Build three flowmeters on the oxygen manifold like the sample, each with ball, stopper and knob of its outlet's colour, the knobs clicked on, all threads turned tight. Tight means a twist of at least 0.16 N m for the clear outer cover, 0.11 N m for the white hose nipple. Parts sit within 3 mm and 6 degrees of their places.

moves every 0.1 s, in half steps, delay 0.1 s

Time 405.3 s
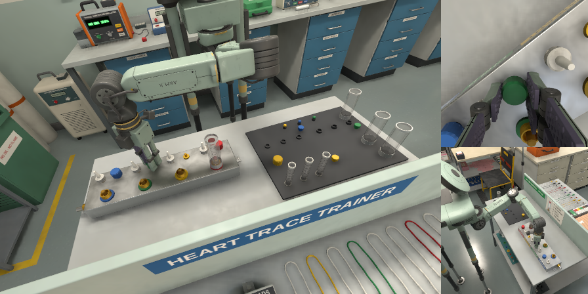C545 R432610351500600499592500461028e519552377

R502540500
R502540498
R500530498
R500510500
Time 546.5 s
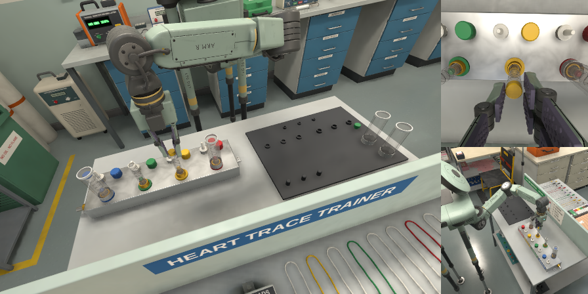C545 R458588340500600500596500528025e533543388

hold
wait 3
R502488500
R506474501500498500500
R522462503500490500500
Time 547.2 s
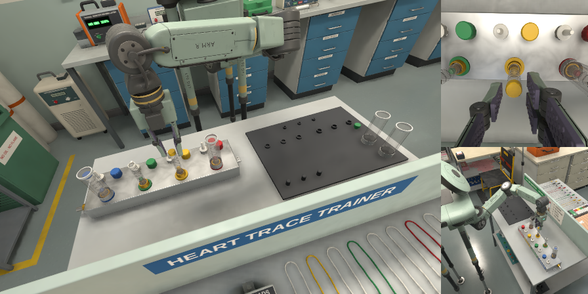C545 R458586340500600500596500528029e533543388

R539462508500482500521
R557474511500472500500
R573488515500466500500
R580498516500462500500
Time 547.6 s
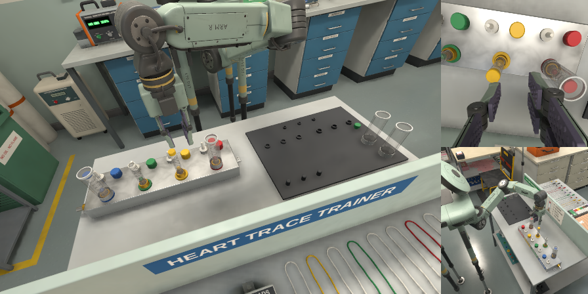C545 R467580342500600500590500543036e537539393

R582502517502462498500
R583502515502460498500
R583502515500462500500
R582504517500462500500
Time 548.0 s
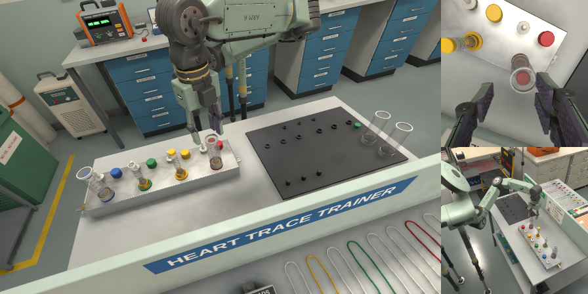C545 R482580345500600500577500564050e548538404

R584504517500460500500e542494559
R582504517502460500500e536492558
R580504516502462498500
R582506517500462498500
